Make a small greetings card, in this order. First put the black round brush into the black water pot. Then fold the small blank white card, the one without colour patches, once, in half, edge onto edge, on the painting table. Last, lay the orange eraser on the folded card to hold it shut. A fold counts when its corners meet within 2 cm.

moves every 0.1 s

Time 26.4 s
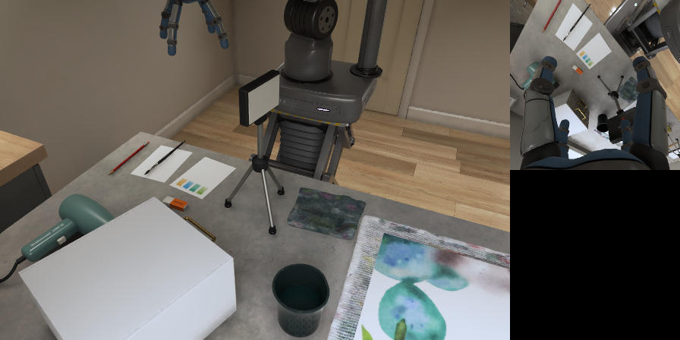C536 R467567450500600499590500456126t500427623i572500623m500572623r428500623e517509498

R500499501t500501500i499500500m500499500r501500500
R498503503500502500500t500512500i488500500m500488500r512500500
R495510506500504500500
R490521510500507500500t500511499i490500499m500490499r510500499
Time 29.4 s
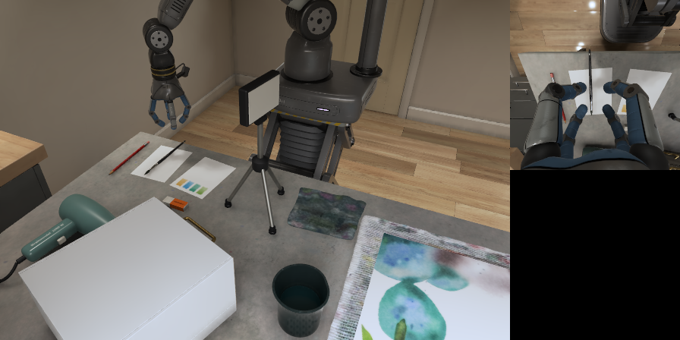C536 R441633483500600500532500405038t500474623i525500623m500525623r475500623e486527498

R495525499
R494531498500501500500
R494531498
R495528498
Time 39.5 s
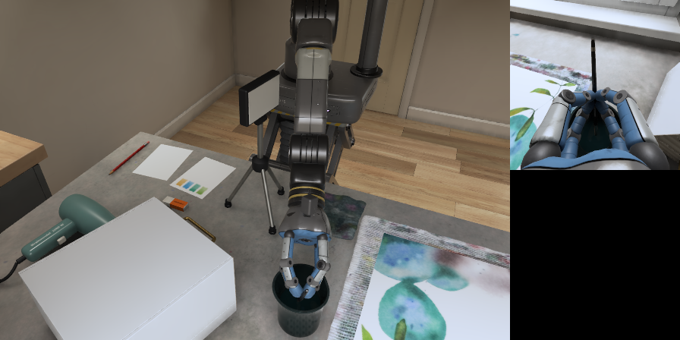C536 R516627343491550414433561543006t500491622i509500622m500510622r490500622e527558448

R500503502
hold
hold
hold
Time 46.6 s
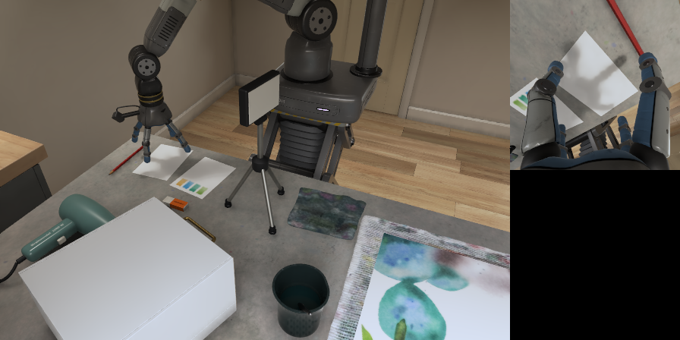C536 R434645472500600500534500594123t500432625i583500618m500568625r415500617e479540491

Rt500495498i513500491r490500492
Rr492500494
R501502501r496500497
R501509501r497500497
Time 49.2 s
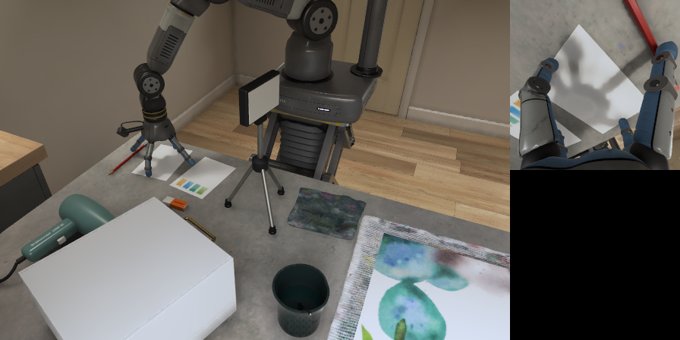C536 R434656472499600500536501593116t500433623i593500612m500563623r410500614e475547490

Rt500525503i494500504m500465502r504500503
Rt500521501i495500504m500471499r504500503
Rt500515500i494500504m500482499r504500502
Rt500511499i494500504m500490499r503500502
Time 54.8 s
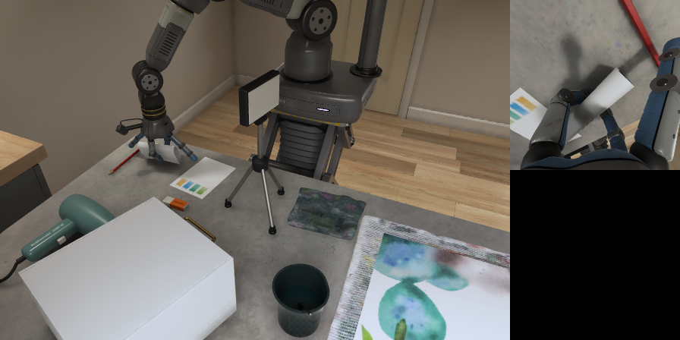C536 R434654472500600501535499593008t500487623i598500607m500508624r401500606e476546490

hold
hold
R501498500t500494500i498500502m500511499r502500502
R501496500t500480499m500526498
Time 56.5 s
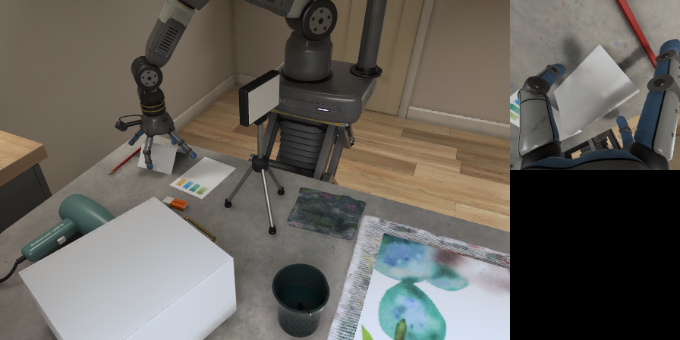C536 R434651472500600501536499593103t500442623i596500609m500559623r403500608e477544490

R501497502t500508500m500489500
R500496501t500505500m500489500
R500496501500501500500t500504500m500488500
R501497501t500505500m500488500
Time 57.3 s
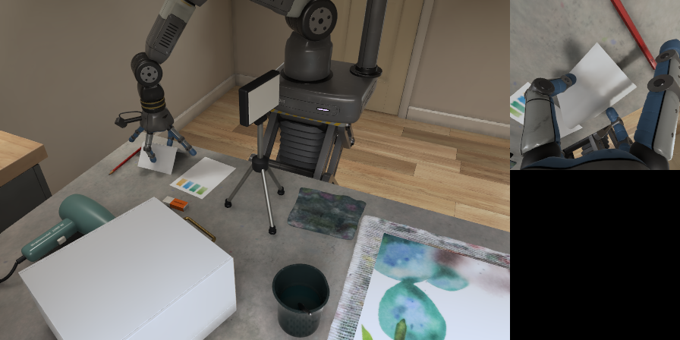C536 R434649473500600501537499593061t500458623i596500609m500532623r403500608e477543491

R500497500t500512500m500487500
R500496501t500512500m500487500
R501495501t500512500m500487500
R501495501t500512500m500487500
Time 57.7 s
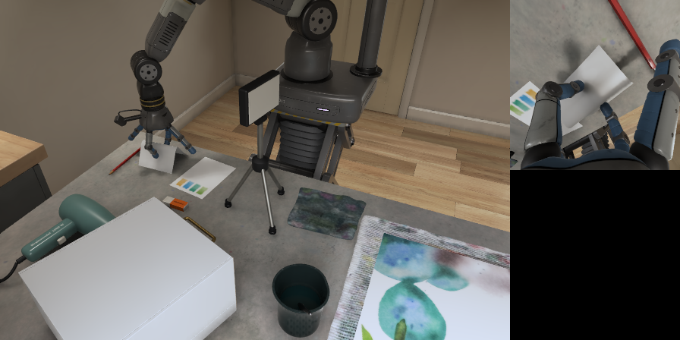C536 R434648473500600501537499593034t500472623i596500609m500519624r403500608e478542491

R501495500t500513500m500493499
R501495501t500513500m500492499
R501496501t500513500
R500497501t500505497i499500501m500488495r502500501
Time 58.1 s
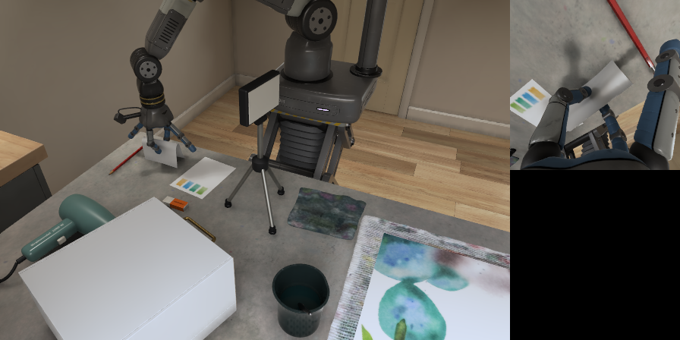C536 R434646473500600501537499593014t500485624i596500609m500513624r403500608e478541491

Rt500510494i495500504m500479490r505500504
Rt500513491m500475486r505500504
Rt500512494i495500504m500481489r505500504
Ri495500504m500486491r505500504
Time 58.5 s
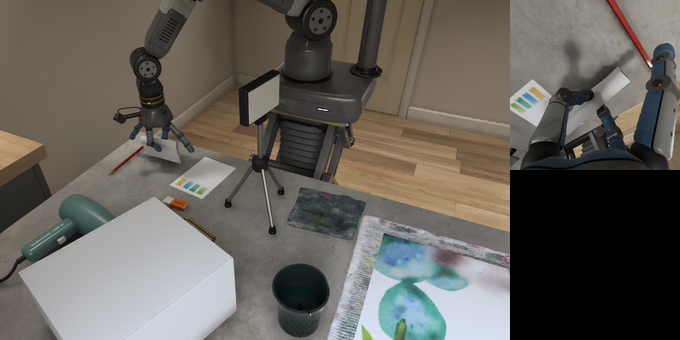C536 R434646473500600501537499593000t500489621i591500613m500501620r409500613e478541491

Ri495500504r505500504
Ri494500504r506500504
Rt500509495i494500504m500487492r506500504
Rt500508496m500488493
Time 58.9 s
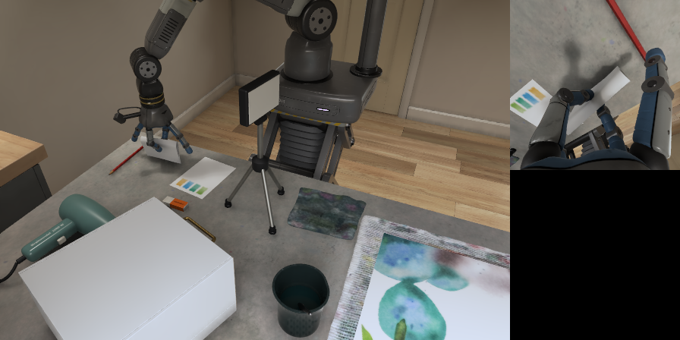C536 R434646473500600501537499593000t500489622i585500617m500501620r415500617e478541491

Rt500498499i501500500m500501499r499500500
Rt500480502i508500494m500526504r492500495
R501498501t500468502i509500493m500542503r490500493
R501497501t500468501i506500495m500544502r494500495
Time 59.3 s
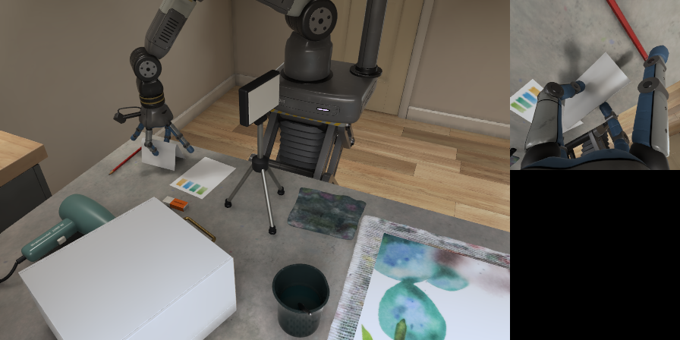C536 R434646473500600501537499593048t500466624i589500615m500527624r408500613e478540491

Rt500481499i505500496m500528499r496500496
R500498500t500493499m500513499r496500496
hold
Rt500501500i503500497m500501500
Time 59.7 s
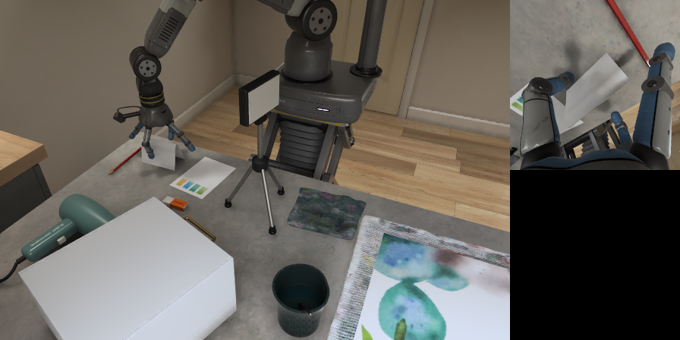C536 R434646473500600501537499593079t500454623i593500612m500546623r404500609e478540491

Ri503500497
Ri503500497
Rt500506500m500494500
R500498501499501500500t500512500i504500496m500488500
Rt500512500m500488500
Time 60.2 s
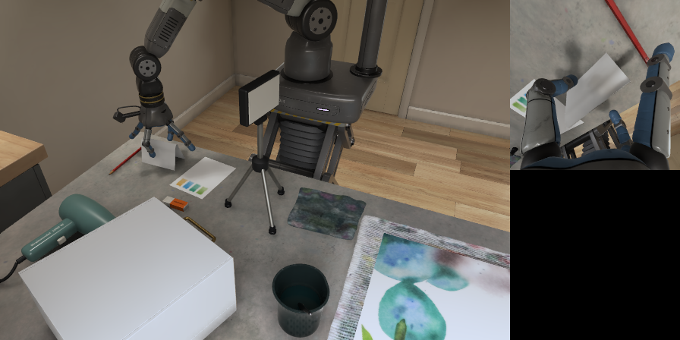C536 R434645473500600500538500593064t500462623i592500612m500539623r404500608e478540492

Rt500512500m500488500
R500498500t500512500m500488500
Rt500512500m500488500
R499498500500501500500t500512500m500487500
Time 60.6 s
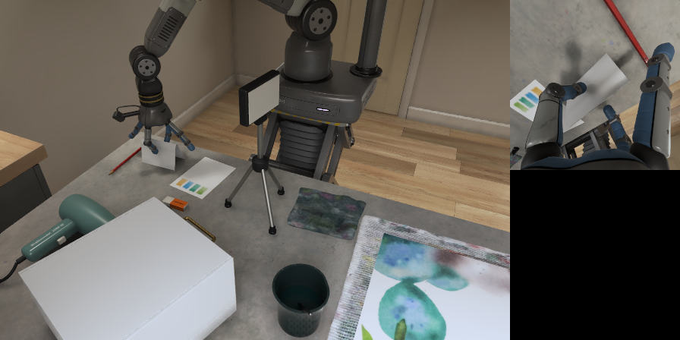C536 R434645472500600500538500593037t500476623i592500612m500526624r404500608e478540492

Rt500512500m500487500
Rt500512500m500487500
Rt500502499m500496498
R501498501t500507497i503500498m500489495r501500502
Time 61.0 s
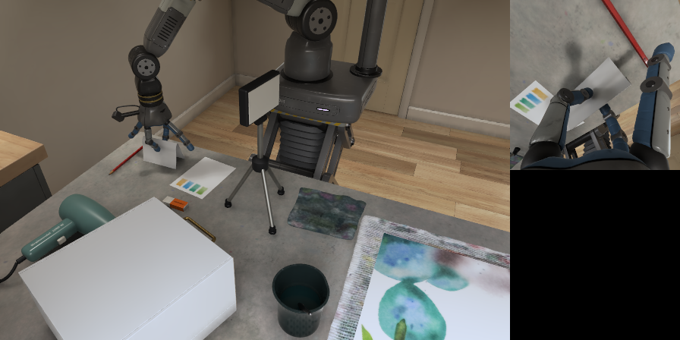C536 R433645472500600500539500592016t500486623i592500612m500515623r404500608e478540492

R501496501t500512493i500500499m500482490r503500503
R500495501t500515493i497500502m500479489r505500504
R500496501i495500504m500485492r505500504
Ri495500504r505500504
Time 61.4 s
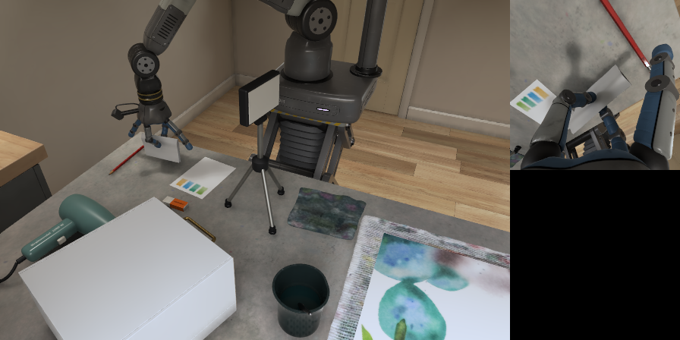C536 R433644472500600500539500592000t500493620i590500614m500507620r409500612e479539492

Ri494500504r505500504
Ri494500504r506500504
Ri494500504r506500504
Ri494500503r506500504
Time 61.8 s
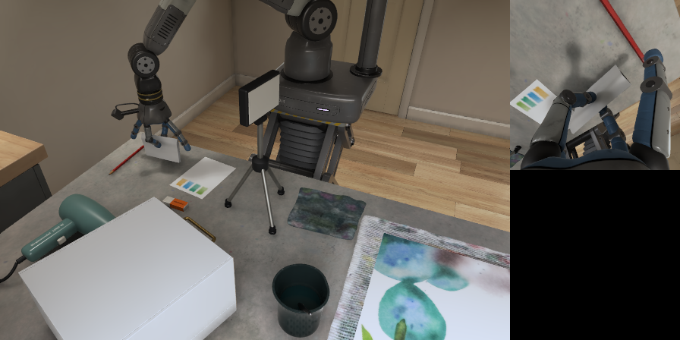C536 R433644472500600500539500592000t500493620i583500618m500507620r415500617e479539492

Ri495500503r506500503
Rr506500503
Ri496500502r505500503
R501498500496500502500i498500501r505500503
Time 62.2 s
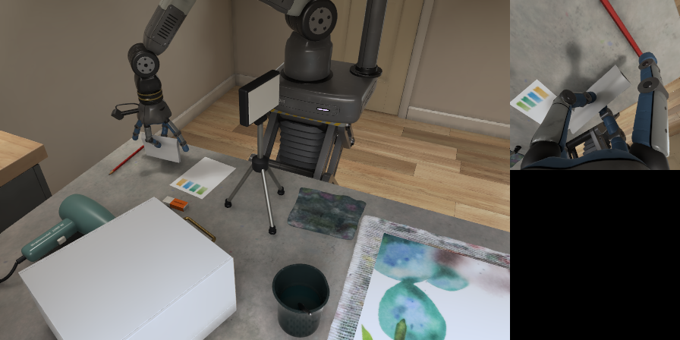C536 R433644472500600499539501592000t500493620i578500621m500507620r421500620e479539492

R501497500492500504500r504500502
R501495500487500506500i499500500r502500501
R501495500483500506500r501500500
R500496500482500507500i498500500r501500500
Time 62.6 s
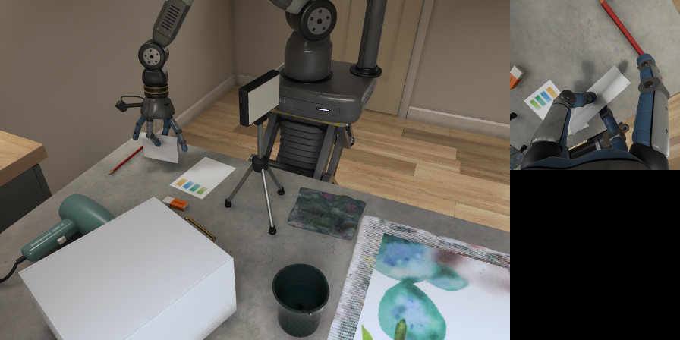C536 R433642471492597479538522590000t500493620i577500621m500507620r424500622e480535496

R500498500482500508500i498500501
R500500500482500508500
R500502499482500507500
R500504499481500507500
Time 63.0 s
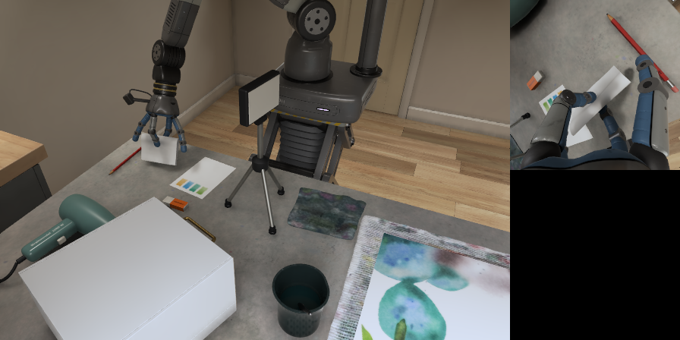C536 R433643471482587455534549580000t500493620i575500622m500507620r425500622e479534503

R499506499481500508500
R499507499482500509500
R499508499483500508500
R499507500485500507500
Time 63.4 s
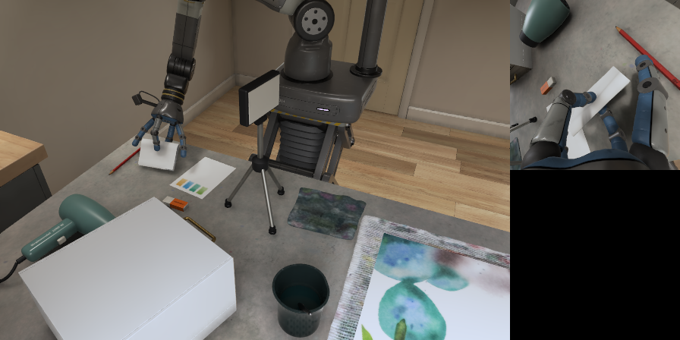C536 R432646470473570434528571565000t500493620i575500622m500507620r425500622e473541509

R499505500489500505500
R500502500494500503500
hold
R501499500500500500500
hold
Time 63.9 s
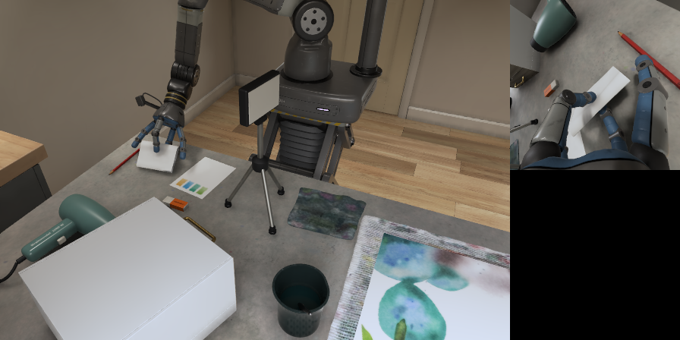C536 R432647470470564429525577559000t500493620i575500622m500507620r425500622e471546512

hold
R501499501i501500500r499500500
R501499502t500500498i506500497m500496497r494500497
R502499503t500486502i514500492m500512502r488500494
R503499505501500500500t500477503i514500491m500524504r485500491
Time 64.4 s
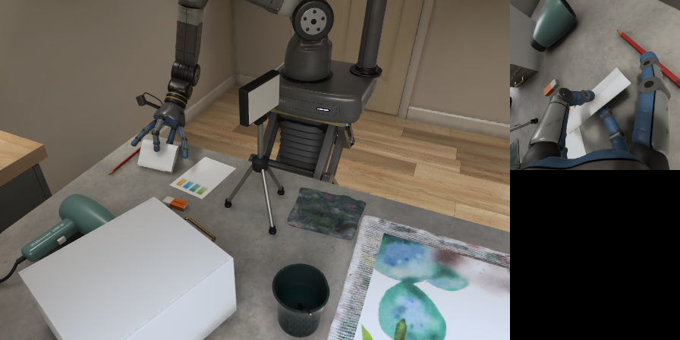C536 R433647470471565429525576560012t500486621i583500618m500511620r417500618e471546512

R506498513507498498500t500476503i511500493m500526504r486500491
R508496519514494496500t500485501i511500492r490500493
R506495516517485500500t500495500m500508500r493500494
R502496508517476504500
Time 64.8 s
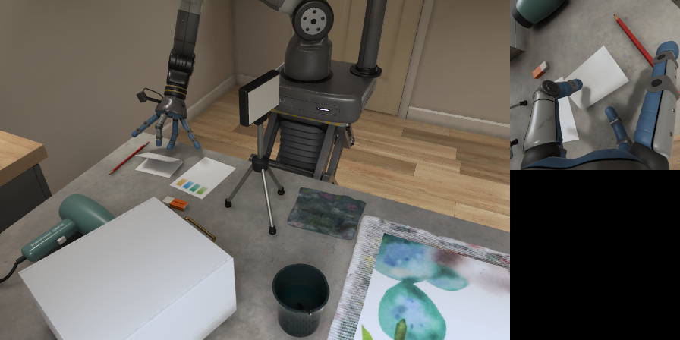C536 R435646477481578440515563576051t500468623i595500610m500532623r406500611e474540513

R500496503516472506500
R499497501515471506500
R500497500515470506500r498500498
R500497500515470506500
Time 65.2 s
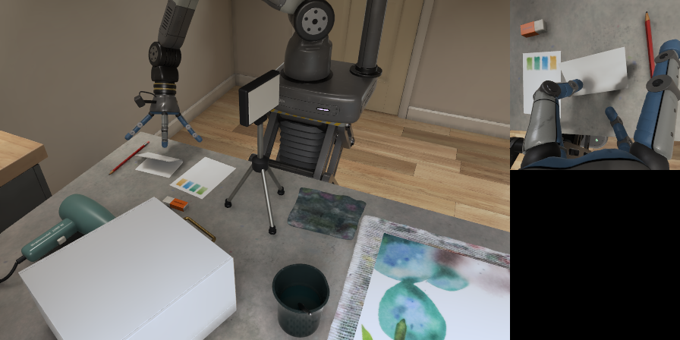C536 R435646477497589455474543586051t500468623i596500609m500532623r407500611e475538509

R500496500515470506500
R501496500515470506500r498500498
R501497500515470506500
R501497500515470506500
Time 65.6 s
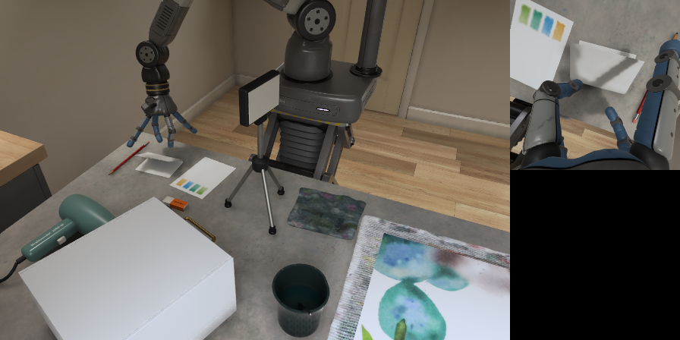C536 R435645477504597476434520573051t500468623i596500609m500532623r408500612e477538502

R500497500515470506500r498500498
R501497500515471506500r496500496
R501497500512475505500
R501498500509481504500
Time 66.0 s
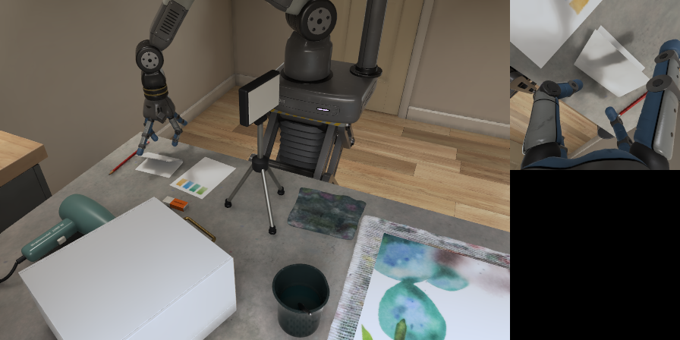C536 R435644477501600497410502544051t500468623i596500609m500532623r408500612e479537496

R500498501506490502500
hold
R501499501500500500500
hold
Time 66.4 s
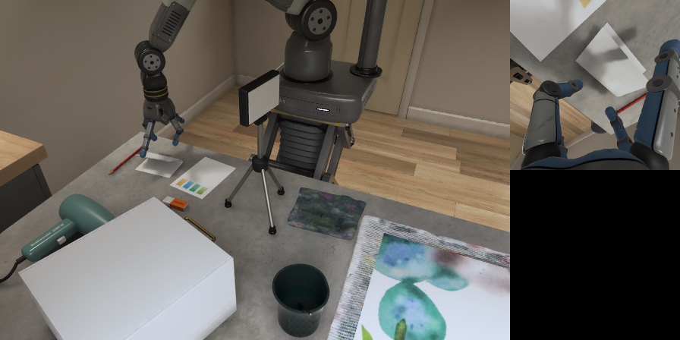C536 R435644477500600500408500539051t500468623i596500609m500532623r408500612e479537494

hold
R498501494500499500500
R496504488500498500500
R495510486
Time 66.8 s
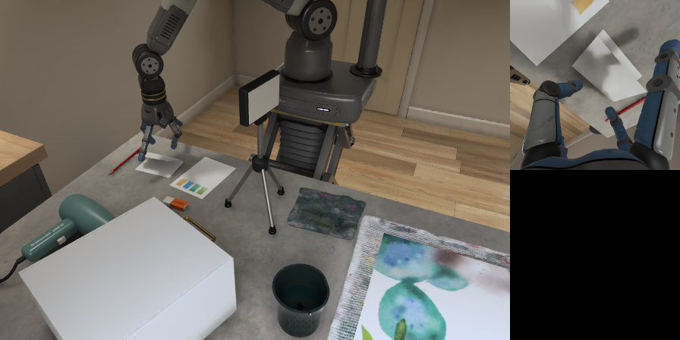C536 R434645474500600500407500537051t500468623i596500609m500532623r408500612e479539493

R495514487500499500500
R498517492
R500518498
R501515501
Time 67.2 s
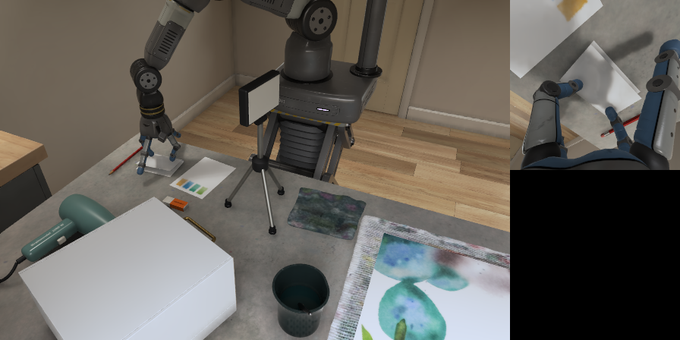C536 R433653471500600501407500536051t500468623i596500609m500532623r408500612e476545490

R500510501
R500508501
R501507501
R501506501m500500501
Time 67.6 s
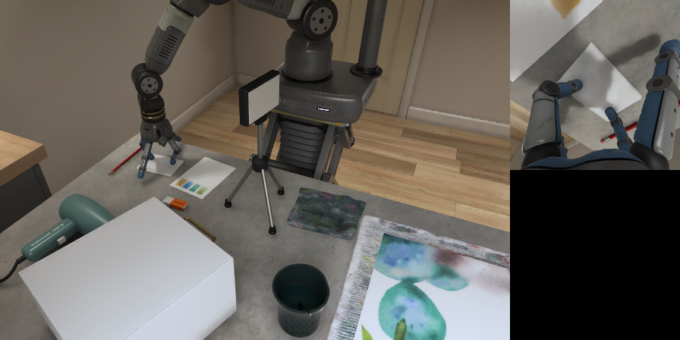C536 R433655471499600500407499537051t500468623i596500609m500532622r408500612e475548489

hold
Rt500505499i499500501m500493499r497500497
Rt500510498i496500503m500487497r499500499
R501504501t500513496i495500504m500483495r502500502
R501495501i495500504r504500503
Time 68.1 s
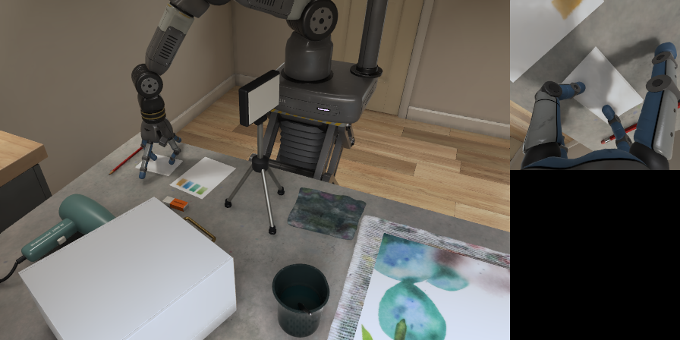C536 R433656471500600500407500536033t500475621i592500612m500521620r410500614e475548489

R500482500500499500500t500508498i495500504m500491498r504500503
R501465493500496500500t500502501i495500504m500499501r504500503
R503456482500492500500t500489504i506500495m500515505r494500495
R508469465500484500500r494500495
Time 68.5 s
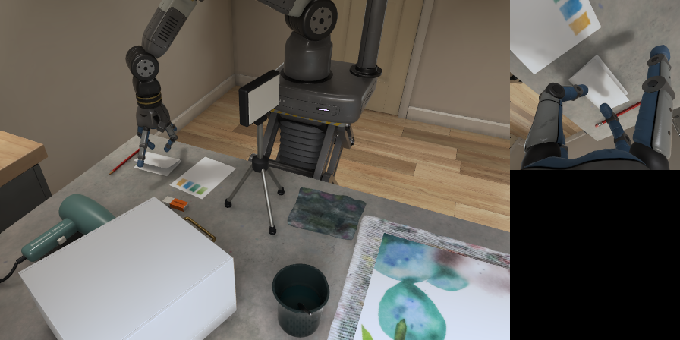C536 R434641465500600500404500528035t500475622i591500613m500523621r411500615e479540489

R509487460500482500500i507500494
R505498477500489500500r495500496
R501499495r496500497
Rt500499500r496500497
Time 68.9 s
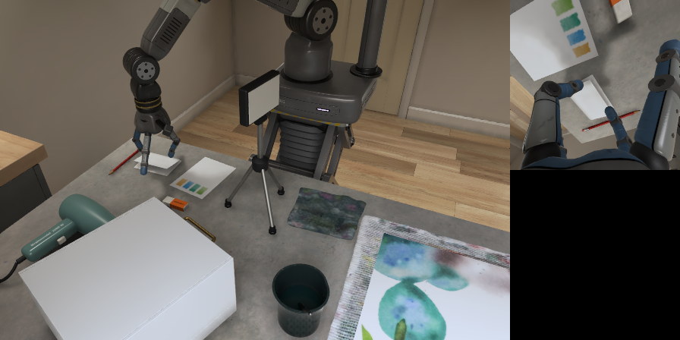C536 R436640456500600501401500514049t500469623i596500609m500531623r407500612e482540484

R500499501500500500500r497500497
Rt500496501i498500502m500504501r500500499
Rt500488502i492500506m500515503r506500504
Rt500471503i484500512m500525503r513500509
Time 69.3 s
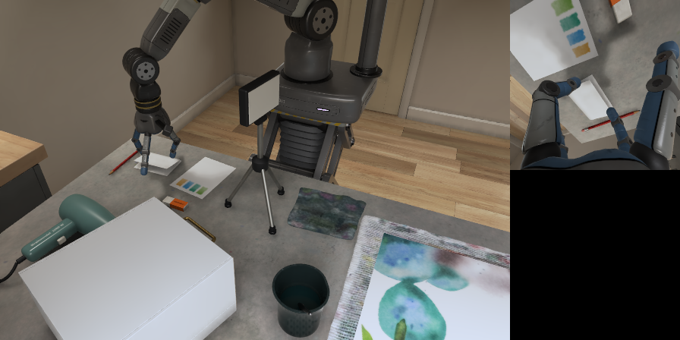C536 R436640456500600501401500514065t500461625i592500612m500539625r412500615e482541484

Rt500465500i480500513m500535500r513500508
Rt500473498i483500509m500526498r510500505
Rt500485496i489500505m500519496
Rt500494498r500500499
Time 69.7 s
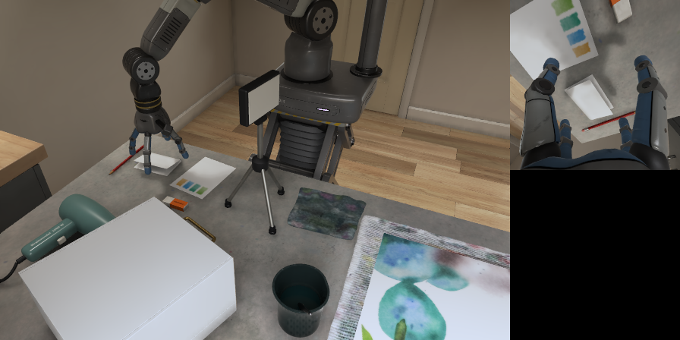C536 R436640456500600501401500514126t500429624i573500623m500570624r427500624e482541484

Rr497500498
R501499501t500501500i497500500m500499499r500500498
R502499496500498500500t500512500i488500500m500488500r511500498
R504499489500495500500i488500500
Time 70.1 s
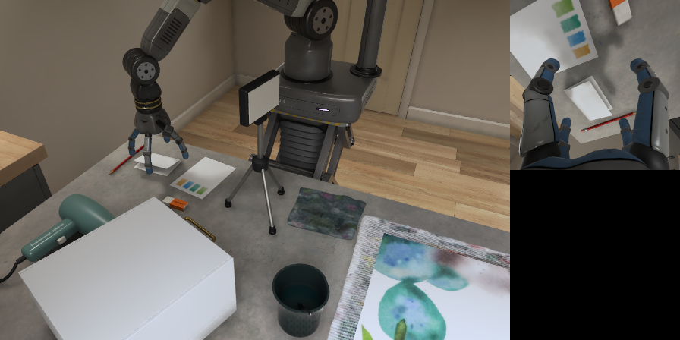C536 R436640455500600501401500512117t500434624i566500624m500565624r435500625e482541483

R507501480500490500500t500510499i489500500m500489500r508500498
R511502470499486500500t500507500i489500500m500489500r509500499
R514502463499483500500t500506500i489500500m500489500r511500500
R517501459499481500500t500505500i489500500m500489500r512500500
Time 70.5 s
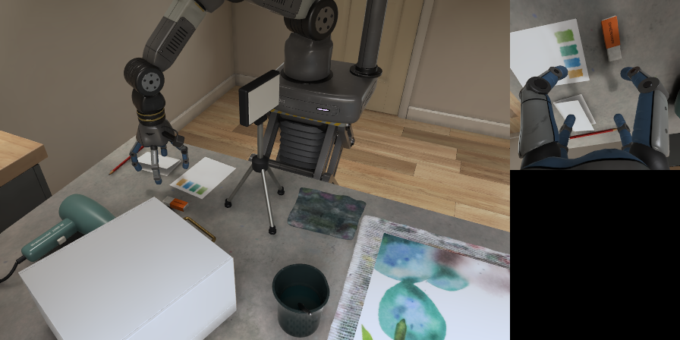C536 R442642441500600500400500490095t500444624i553500623m500552623r447500623e484544477

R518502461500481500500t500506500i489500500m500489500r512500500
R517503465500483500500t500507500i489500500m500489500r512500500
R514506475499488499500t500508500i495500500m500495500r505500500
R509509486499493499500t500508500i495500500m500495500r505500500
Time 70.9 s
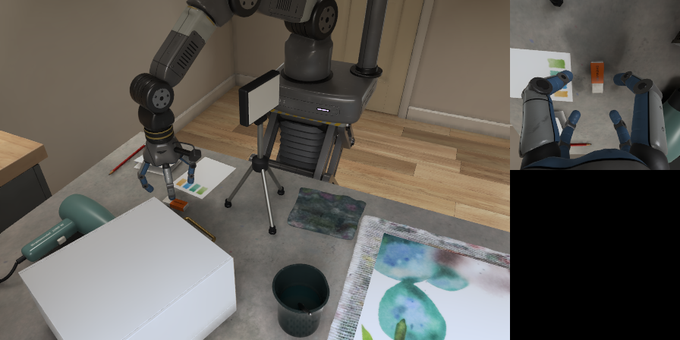C536 R448644428500600500405500469077t500452624i543500623m500542623r457500623e488549469

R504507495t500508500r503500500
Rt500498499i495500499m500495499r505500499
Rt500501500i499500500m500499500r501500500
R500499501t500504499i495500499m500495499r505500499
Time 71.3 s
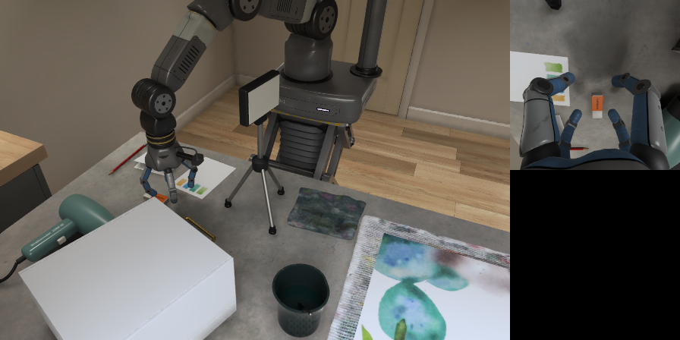C536 R449645427500600500405500468070t500455623i539500623m500539623r461500623e488551468

Rt500512499i488500498m500488498r512500498
R494500503t500504500i501500500m500501500r499500500
R486502507i504500501
R480506510
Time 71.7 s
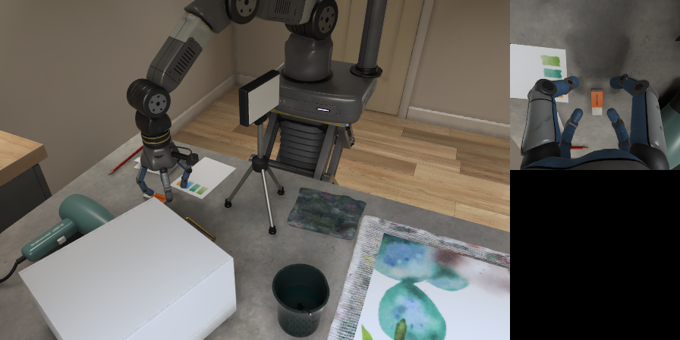C536 R445646428500600500405500468063t500461623i538500623m500537623r462500623e487552469

R478509510
R483512508i501500500
R491513505
R496512502
